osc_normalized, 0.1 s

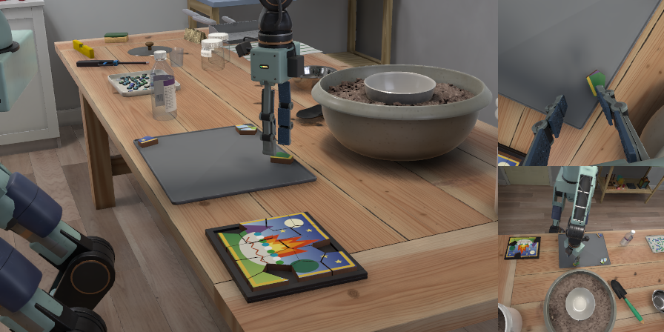R 543 88 62, 0 -1 -100, 56 83 -1, 54. Base. Camera 358 -1178 510, 9 93 -37, 99 -11 -3

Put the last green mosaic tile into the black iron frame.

[0.020, 0.058, -0.028, 0.002, 0.000, 0.061, 0.22, 0.000, 0.000, 0.000]
